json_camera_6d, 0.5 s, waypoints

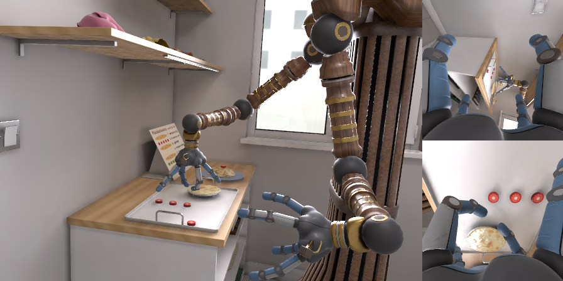R -91 206 1474, -4 99 16, -54 -16 83, 39, tips 0 -29 163, 146 0 158, 0 29 163, -146 0 158. L 132 241 890, -85 13 52, -48 -61 -63, 195, tips 0 110 179, 110 0 179, 0 -110 179, -110 0 179. Base. Camera 512, 5 -99 -16
{"right": {"position": [-0.091, 0.206, 1.474], "rotation": [-0.843, 0.056, -0.535, -0.537, -0.159, 0.829], "gripper": 0.039, "thumb": [0.000, -0.029, 0.163], "index": [0.146, 0.000, 0.158], "middle": [0.000, 0.029, 0.163], "ring": [-0.146, 0.000, 0.158]}, "left": {"position": [0.132, 0.241, 0.890], "rotation": [-0.231, 0.782, -0.579, -0.479, -0.610, -0.632], "gripper": 0.195, "thumb": [0.000, 0.110, 0.179], "index": [0.110, 0.000, 0.179], "middle": [0.000, -0.110, 0.179], "ring": [-0.110, 0.000, 0.179]}, "base": [0.000, 0.000, 0.000]}

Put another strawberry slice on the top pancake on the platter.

{"right": {"position": [-0.101, 0.248, 1.456], "rotation": [-0.861, 0.038, -0.507, -0.506, -0.162, 0.847], "gripper": 0.039, "thumb": [0.000, -0.029, 0.163], "index": [0.145, 0.000, 0.158], "middle": [0.000, 0.029, 0.163], "ring": [-0.146, 0.000, 0.158]}, "left": {"position": [0.132, 0.241, 0.890], "rotation": [-0.232, 0.781, -0.580, -0.479, -0.611, -0.630], "gripper": 0.195, "thumb": [0.000, 0.110, 0.179], "index": [0.110, 0.000, 0.179], "middle": [0.000, -0.110, 0.179], "ring": [-0.110, 0.000, 0.179]}, "base": [0.000, 0.000, 0.000]}
